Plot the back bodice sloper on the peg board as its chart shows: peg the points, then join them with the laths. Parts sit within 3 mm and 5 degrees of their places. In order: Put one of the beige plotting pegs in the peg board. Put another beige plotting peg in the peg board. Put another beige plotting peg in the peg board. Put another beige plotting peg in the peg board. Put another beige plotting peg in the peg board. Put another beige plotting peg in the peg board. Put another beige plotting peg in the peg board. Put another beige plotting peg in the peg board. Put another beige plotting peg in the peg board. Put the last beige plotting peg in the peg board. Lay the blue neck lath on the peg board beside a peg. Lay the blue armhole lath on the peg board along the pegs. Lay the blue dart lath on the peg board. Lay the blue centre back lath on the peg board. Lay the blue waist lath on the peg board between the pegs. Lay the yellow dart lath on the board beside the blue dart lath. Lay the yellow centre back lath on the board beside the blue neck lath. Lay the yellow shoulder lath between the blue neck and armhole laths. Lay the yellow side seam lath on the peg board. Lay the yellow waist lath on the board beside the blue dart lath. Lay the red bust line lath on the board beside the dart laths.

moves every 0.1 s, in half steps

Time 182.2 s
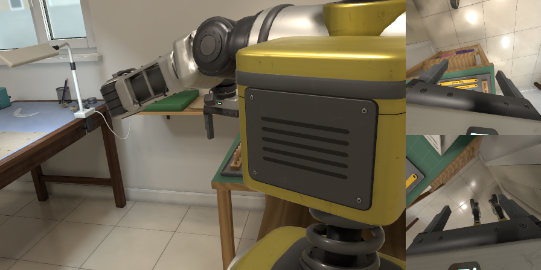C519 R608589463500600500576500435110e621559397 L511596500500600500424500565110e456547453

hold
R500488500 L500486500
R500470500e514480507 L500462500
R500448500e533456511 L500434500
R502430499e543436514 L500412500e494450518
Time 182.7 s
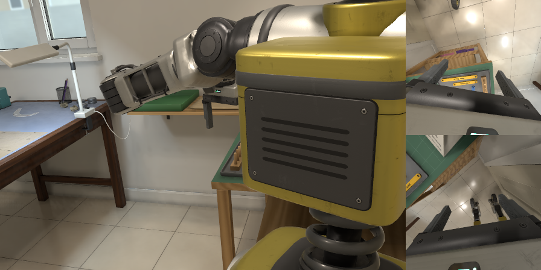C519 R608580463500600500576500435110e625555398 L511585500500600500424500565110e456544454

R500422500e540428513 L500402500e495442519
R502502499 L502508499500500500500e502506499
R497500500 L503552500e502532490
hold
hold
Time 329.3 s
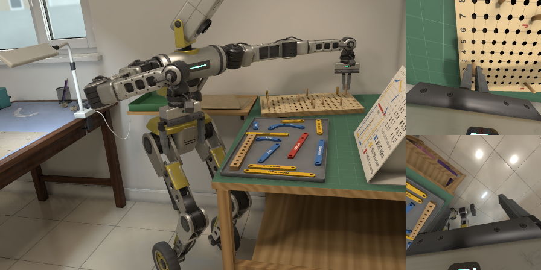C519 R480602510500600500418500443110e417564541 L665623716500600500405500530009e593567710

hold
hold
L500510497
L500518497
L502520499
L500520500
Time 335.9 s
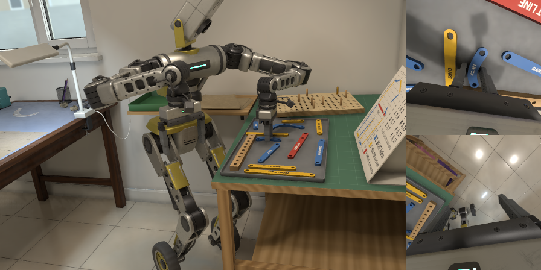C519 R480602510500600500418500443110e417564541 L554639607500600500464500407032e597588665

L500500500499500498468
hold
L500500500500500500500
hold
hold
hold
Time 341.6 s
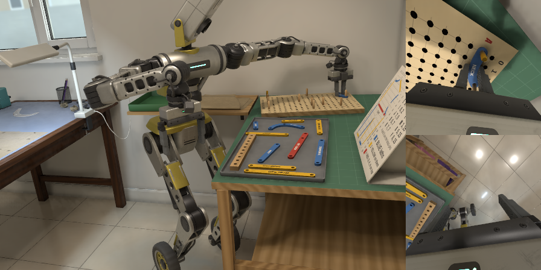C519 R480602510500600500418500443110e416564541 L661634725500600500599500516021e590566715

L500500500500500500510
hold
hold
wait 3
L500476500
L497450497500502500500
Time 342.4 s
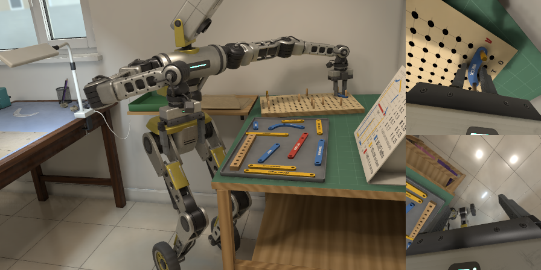C519 R480602510500600500418500443110e416564541 L661632725500600500599500516031e590565716

L485440479500514500500
L470446455500528500500
L455466431501542502500e462472545
L444490414501554502500e467484538
L440502407498560501500
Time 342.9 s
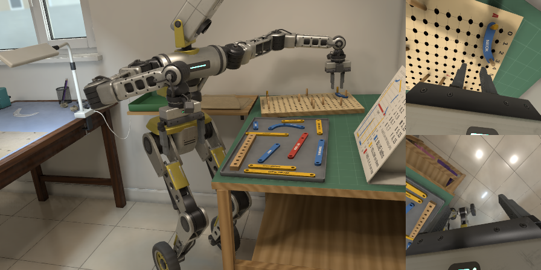C519 R480602510500600500418500443110e417564541 L652621711500600501599500486031e581558726

L438502408498560501500
L438502408498560501500
L437502407498560501500
L436502408498558501500
L435500411498558501500
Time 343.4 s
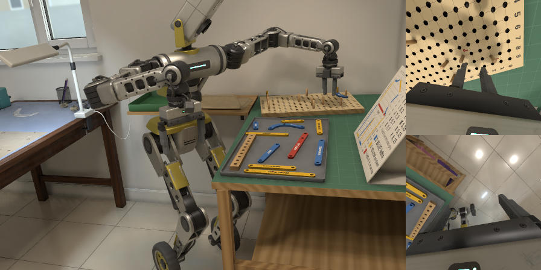C519 R480602510500600500418500443110e417564541 L635621685501600500576500435031e578556729

L434500412498560501500
L429500413500560503500
L425502417501558502500
L422502422500558500500e519518482
L417500429498560501500e519522482
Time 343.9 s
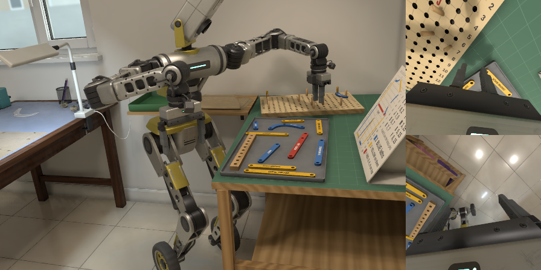C519 R480602510500600500418500443110e417564541 L615621662501600501529500404031e582558726

L413500434498560501500
L409500441498558501500
L407500448498556501500
L411502460500552500500
L420504470501546502500
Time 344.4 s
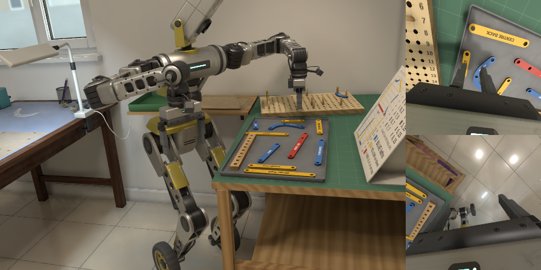C519 R480602510500600500418500443110e417564541 L591621647501600500475500403031e588562719

L438516479500534503500
L456530485498524501500
L475534492500514500500
L492530496
L499518498
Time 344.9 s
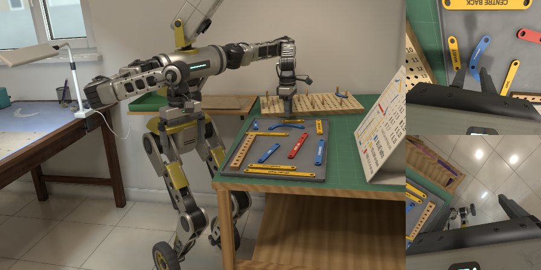C519 R480602510500600500418500443110e417564541 L580628643501600500456500410031e591566714

L500506500
hold
hold
hold
L500516500
L500532500500502500500
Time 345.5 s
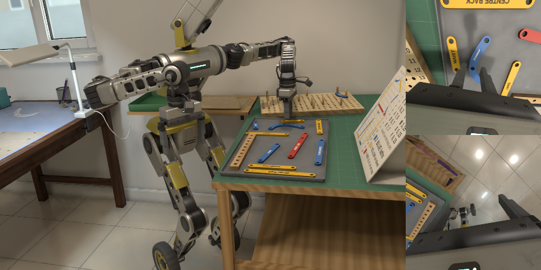C519 R480602510500600500418500443110e417564541 L580630643501600500456500410031e591566714

L500538497
L502536499
L500528500
L498520501
L500512500
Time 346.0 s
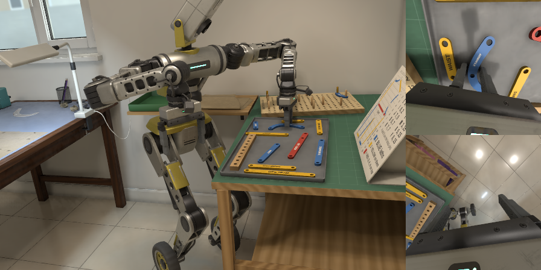C519 R480602510500600500418500443110e417564541 L580638643500600500455500411031e592568712

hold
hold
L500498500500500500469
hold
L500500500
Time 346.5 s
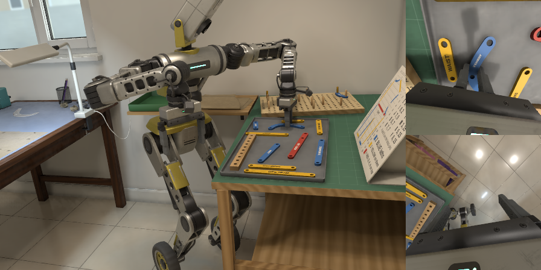C519 R480602510500600500418500443110e417564541 L580639643500600500455500411021e592568712

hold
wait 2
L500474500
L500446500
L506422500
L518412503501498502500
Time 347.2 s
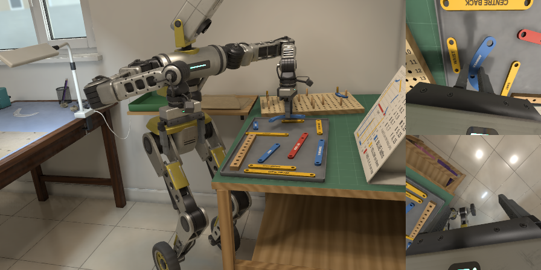C519 R480602510500600500418500443110e417564541 L581628643501600500455500411022e591566714

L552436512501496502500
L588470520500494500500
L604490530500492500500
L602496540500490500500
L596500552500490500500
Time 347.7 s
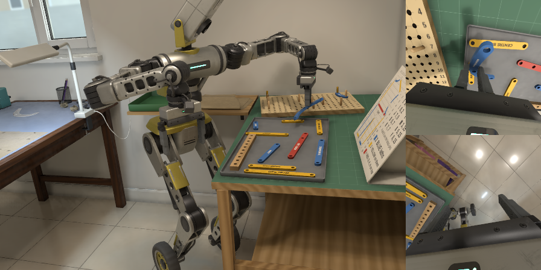C519 R480602510500600500418500443110e417564541 L602619650500600500461500408020e587561720

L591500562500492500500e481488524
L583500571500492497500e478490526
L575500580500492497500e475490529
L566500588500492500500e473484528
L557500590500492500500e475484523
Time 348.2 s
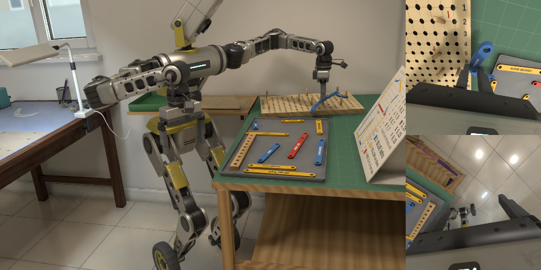C519 R480602510500600500418500443110e417564541 L626619673499600499469499405020e580558727

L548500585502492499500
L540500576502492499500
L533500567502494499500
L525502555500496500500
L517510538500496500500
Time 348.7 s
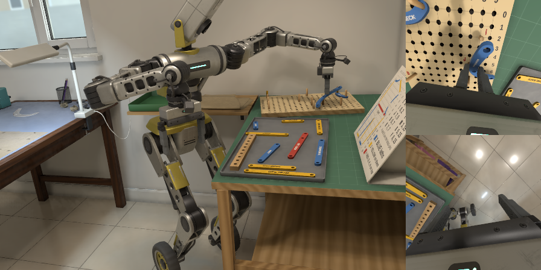C519 R480602510500600500418500443110e417564541 L635620691500600500474499403020e576555731

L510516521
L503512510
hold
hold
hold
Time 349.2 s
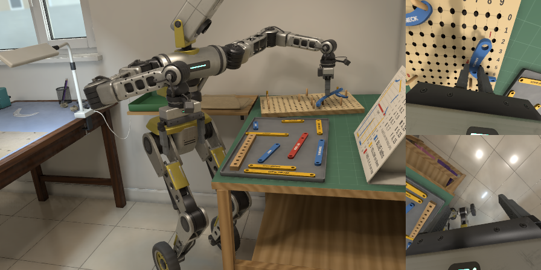C519 R480602510500600500418500443110e417564541 L636621692500600499475499403020e576555731

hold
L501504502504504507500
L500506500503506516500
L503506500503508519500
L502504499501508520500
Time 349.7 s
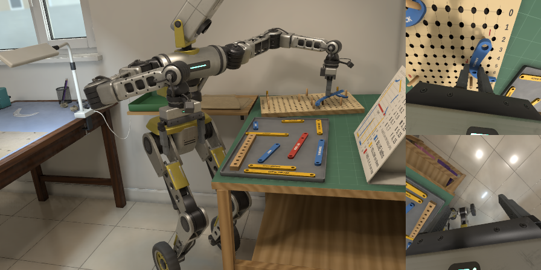C519 R480602510500600500418500443110e417564541 L636622692488599499471496404020e579557728

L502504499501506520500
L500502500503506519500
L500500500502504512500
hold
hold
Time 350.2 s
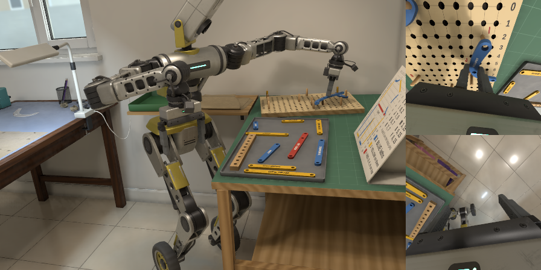C519 R480602510500600500418500443110e417564541 L636622692478597500469493405020e584560723

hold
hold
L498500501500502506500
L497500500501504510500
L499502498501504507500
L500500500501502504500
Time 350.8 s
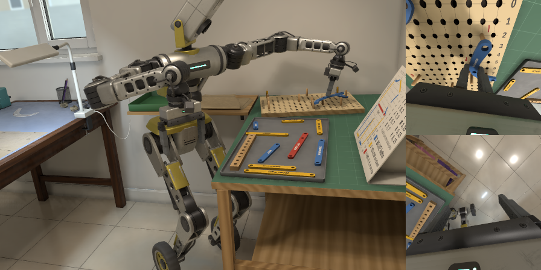C519 R480602510500600500418500443110e417564541 L636622692473596500467491406020e586561722

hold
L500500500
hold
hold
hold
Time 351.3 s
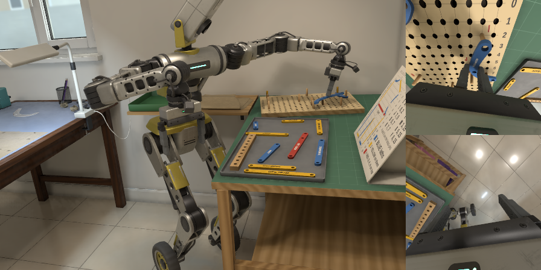C519 R480602510500600500418500443110e417564541 L636622692472596501467491406020e586561721

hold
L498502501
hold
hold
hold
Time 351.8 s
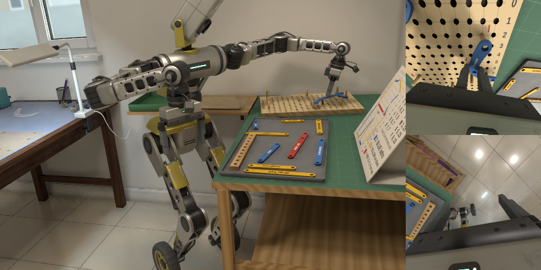C519 R480602510500600500418500443110e417564541 L636622692472596501467491406020e586561721

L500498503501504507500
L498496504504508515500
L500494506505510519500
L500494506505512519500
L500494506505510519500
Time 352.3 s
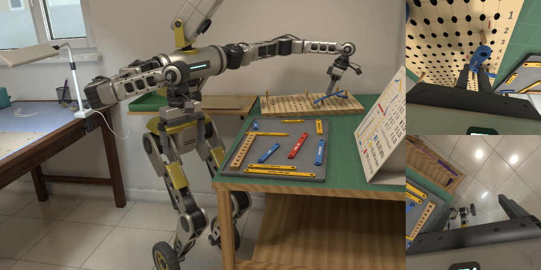C519 R480602510500600500418500443110e417564541 L636621692461592505463489408020e590565715

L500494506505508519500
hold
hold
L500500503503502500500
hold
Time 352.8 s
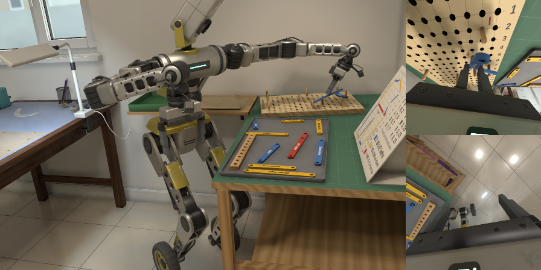C519 R480602510500600500418500443110e417564541 L636620693453588508461487409020e593568710

hold
hold
L503500495
L505500488
L506500482
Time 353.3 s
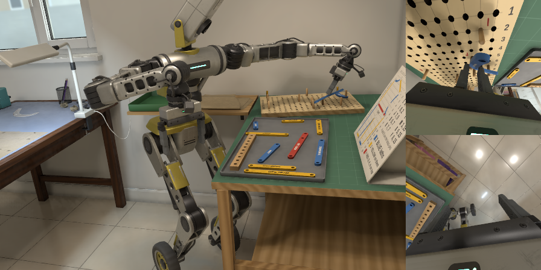C519 R480602510500600500418500443110e417564541 L636620692453588509460488409020e594568709

L505502481
L505504481
L505508481
L503512482
L503514485
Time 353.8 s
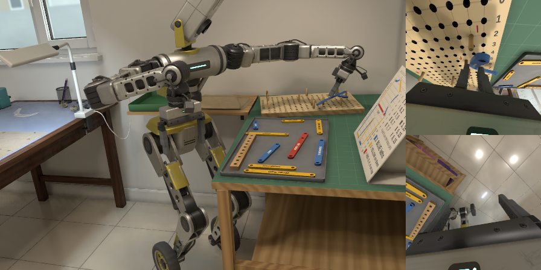C519 R480602510500600500418500443110e417564541 L638622686453588509460488409020e595570705

L504514486
L504514486
L502508490
L500502497
hold
hold
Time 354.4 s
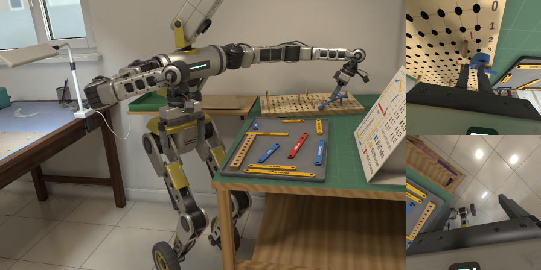C519 R480602510500600500418500443110e417564541 L638625684453588509460488409020e596571703

hold
L500508500502500499500
L500514500506500498500
L500514500507500496500
L500514500507500496500
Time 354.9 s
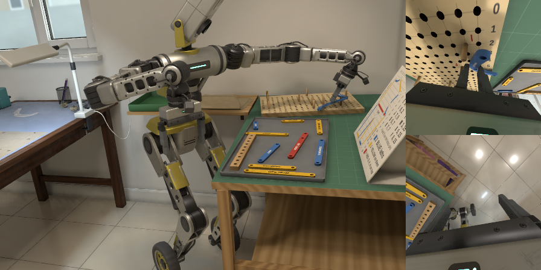C519 R480602510500600500418500443110e417564541 L638627684455588513460493409020e596572703

L500516500507500496500
L500516500507500496500
L500516500507500496500
L500514500507500496500
L500510500
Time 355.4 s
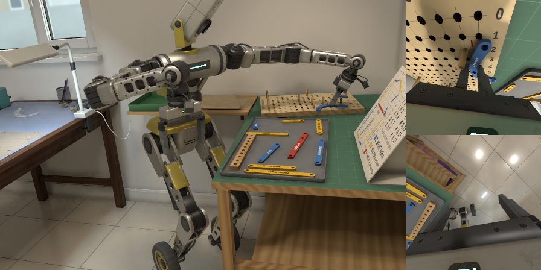C519 R480602510500600500418500443110e417564541 L638631684457588518460500408020e596573702

hold
hold
L500502500502500499511
hold
hold
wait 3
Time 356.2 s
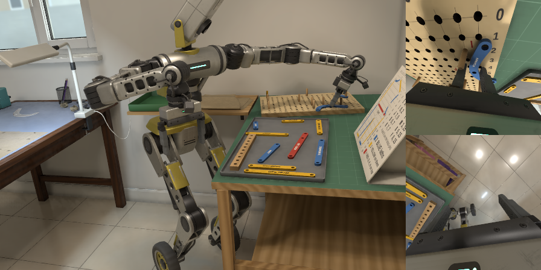C519 R480602510500600500418500443110e417564541 L638632684458589519460501408031e596573702

L498494501494492484500
L497492503489482465500
L493492504487478459500
L493496501488478461500
L493498501488478461500
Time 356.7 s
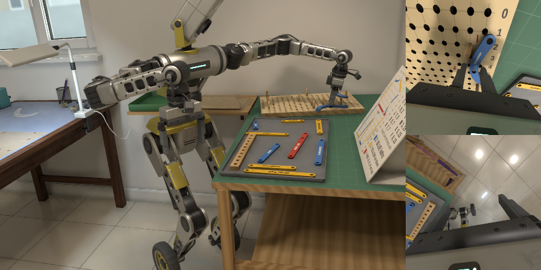C519 R480602510500600500418500443110e417564541 L637630684482598507474502403031e588562719

L491498502486478462500e451458557
L493498501491486476500e469478534
hold
L502502499
hold
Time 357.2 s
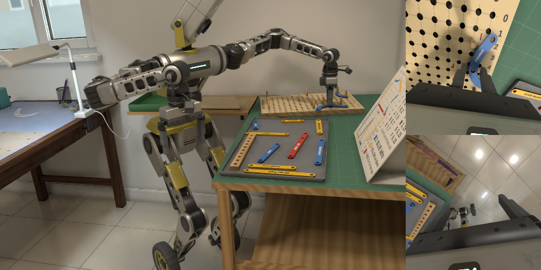C519 R480602510500600500418500443110e417564541 L636630684500600500485500401031e581556727

hold
L500508500
L502516499
L502518499
L502516499
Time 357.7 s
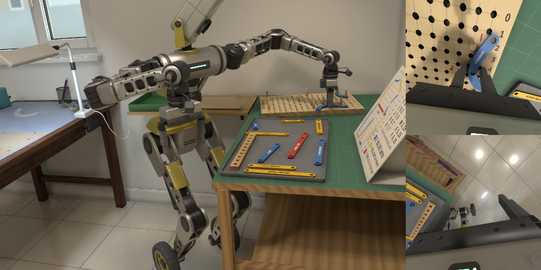C519 R480602510500600500418500443110e417564541 L636633684500600500485500401031e581557726

L500510500
hold
hold
L500502500500500500469
hold
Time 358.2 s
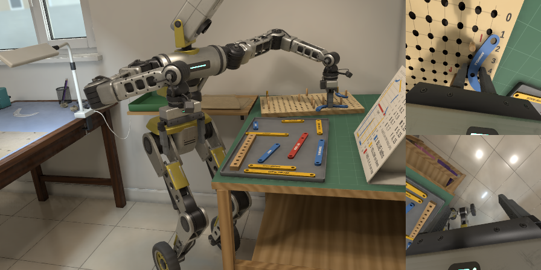C519 R480602510500600500418500443110e417564541 L636634684500600500485500401021e582557726

hold
L501502502
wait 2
L501484502
L501466502
L500456500
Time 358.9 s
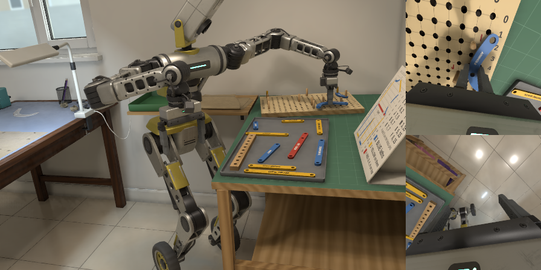C519 R480602510500600500418500443110e417564541 L636629684500600500485500401020e581556727

L499456498
L500460506
L497468515500502500500
L493484526500504500500
L491498533500504500500e483496517
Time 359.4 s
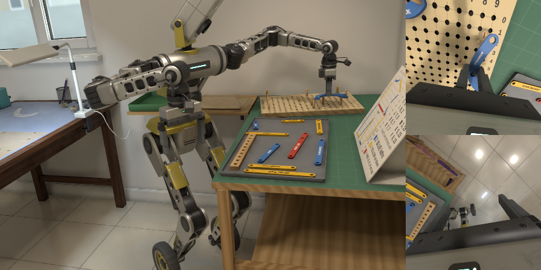C519 R480602510500600500418500443110e417564541 L635621688500600500483500401020e578554729

L493504535500504500500
L494504531500504500500
L494502518
hold
L500500500
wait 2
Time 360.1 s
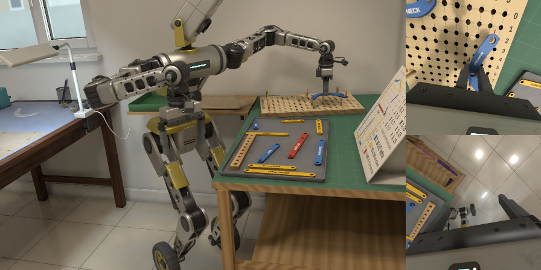C519 R480602510500600500418500443110e416564541 L634622693500600500481500402020e574553732

L500506500
L500510500
L500516500
L500520500
L500530500
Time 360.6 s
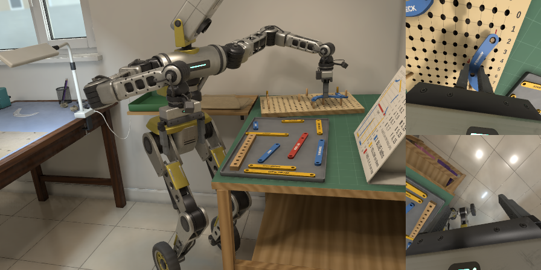C519 R480602510500600500418500443110e416564541 L634625693500600500481500402020e575553732

L500538500
L500538500
L500532500
L500518500
hold
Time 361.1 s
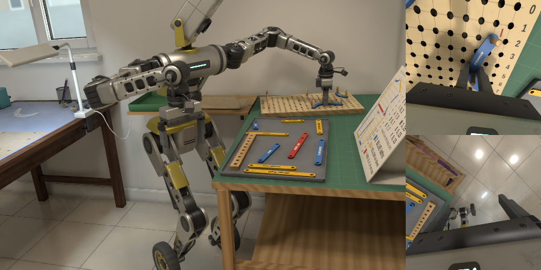C519 R480602510500600500418500443110e416564541 L634634693500600500481500402020e577554730

hold
L500500500500500500511
hold
hold
hold
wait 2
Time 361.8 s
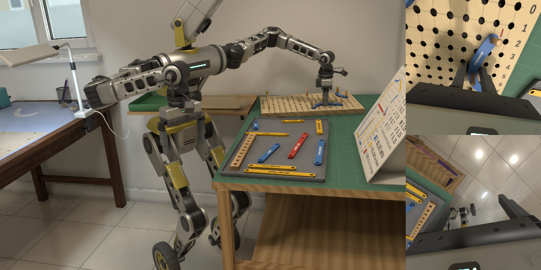C519 R480602510500600500418500443110e416564541 L634634693500600500481500402031e577554730

hold
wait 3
L501476502
L500450497
L489434483
L475436464
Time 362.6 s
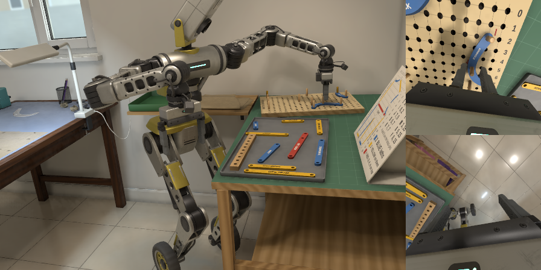C519 R480602510500600500418500443110e416564541 L633625692500600500481500402031e575553731

L458458441
L442486421e506506495
L437500412e515518490
L437502412
L438500411
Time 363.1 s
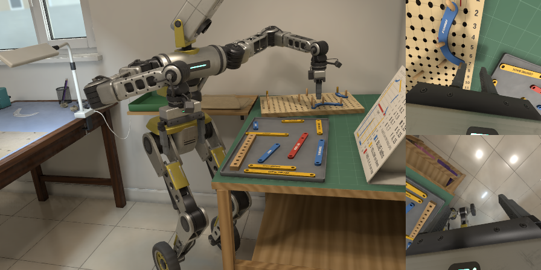C519 R480602510500600500418500443110e417564541 L618619671501600500481500402031e577554730

L438502414
L444500421
L449500430
L458500441
L466500450
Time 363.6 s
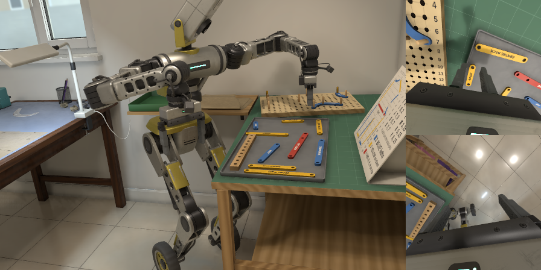C519 R480602510500600500418500443110e417564541 L605619652500600500481500402031e587561720

L473500462
L480502473
L490500485
L496500495
hold
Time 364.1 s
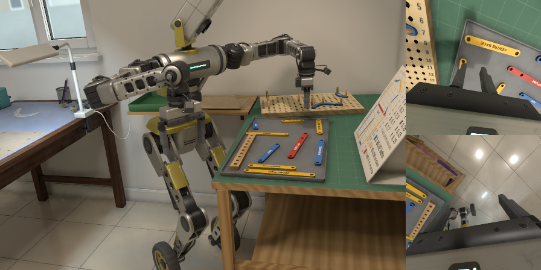C519 R480602510500600500418500443110e417564541 L599620644500600500481500402031e590564716

hold
B500500501
B500500511
B500500528
R503500500 L501500502 B500500545
B500500554
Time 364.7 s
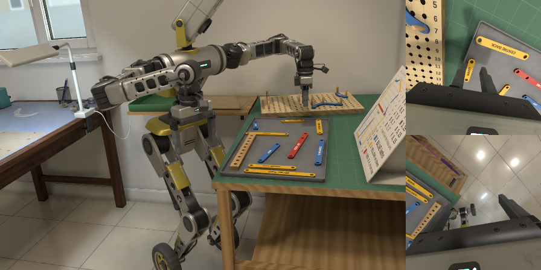C519 R491602511500600500422500437110e426564536 L600620654500600500489500401031e585564725

R503500500 L501500502 B500500556
B500500549
B500500535
R497500500 L499500498 B500500516
R496500498
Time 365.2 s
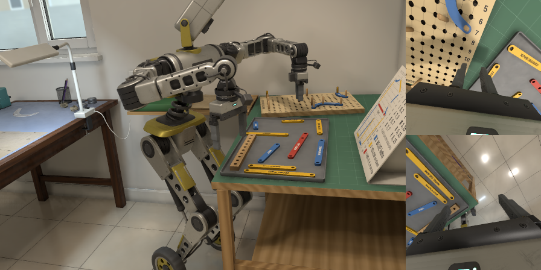C519 R513602515500600500433500426110e445564530 L599620674500600500504500400031e572564741

hold
hold
L502500499
hold
hold
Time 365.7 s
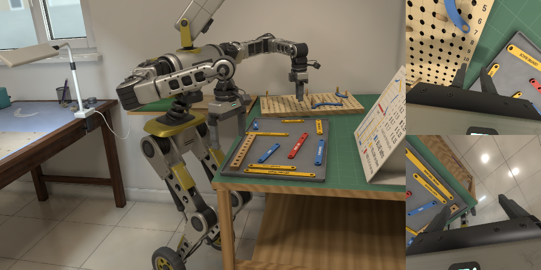C519 R512602515500600500433500426110e444564531 L599620673500600500504500400031e573564740

hold
L490500479500512500500
L477500454500528500500
L465502433500542500500
L457502418500552500500
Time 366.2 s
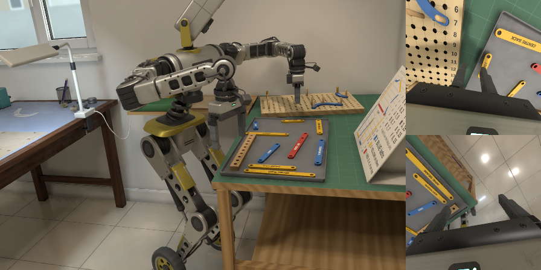C519 R512602515500600500433500426110e444564531 L593620662500600500480500402031e578568734

L454502408500556500500
L451502405500558500500
L451502405500558500500
L453500406500558500500
L451502408500558500500e525522393
